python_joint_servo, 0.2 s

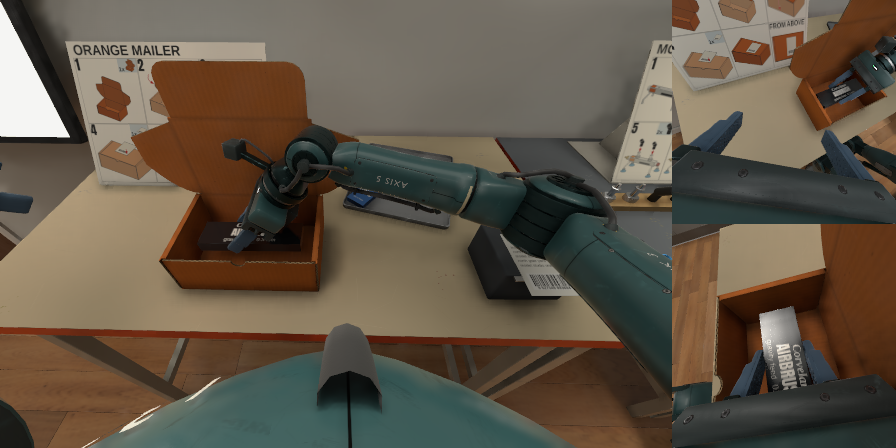R joints 74 6 -80 87 -96 57 -15, 425 180 64, -2 65 -76, 100 2 -1, 51. L joints -18 66 57 116 -80 93 -20, 366 428 212, 55 -39 -74, -57 -82 0, 110. Torso joints 352. Base. Head 2 47. Camera 109 3 429, 68 2 -73, 3 -100 0
right.servo_j([1.286, 0.111, -1.400, 1.515, -1.681, 1.002, -0.268])
right.gripper.move(0.051)
left.servo_j([-0.319, 1.148, 0.991, 2.030, -1.392, 1.616, -0.347])
left.gripper.move(0.110)
torso.move(0.352)
base.move(0.000, 0.000, 0.000)
head.move(0.034, 0.819)

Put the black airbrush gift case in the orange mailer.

right.servo_j([1.237, 0.112, -1.432, 1.496, -1.714, 0.959, -0.294])
right.gripper.move(0.041)
